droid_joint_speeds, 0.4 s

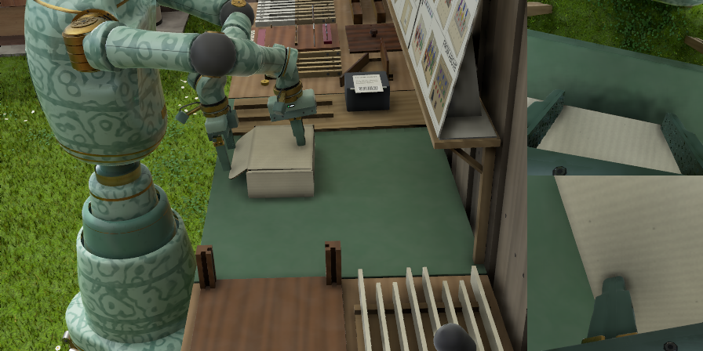R joints 104 29 -117 99 101 -74 5, 513 -141 885, 17 -1 -99, -98 2 -17, 0. L joints 83 -14 -103 90 97 -100 138, 330 -141 851, 15 0 -99, 2 100 0, 100. Torso joints 315. Base. Camera 557 -1766 1759, -8 86 -51, 100 5 -7

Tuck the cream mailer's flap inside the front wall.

[0.00, 0.00, 0.00, 0.00, 0.00, 0.00, 0.00, 1.00, -0.07, -0.01, -0.07, -0.06, -0.14, 0.06, -0.03, 0.09, 0.000, 0.000, 0.000, 0.000]
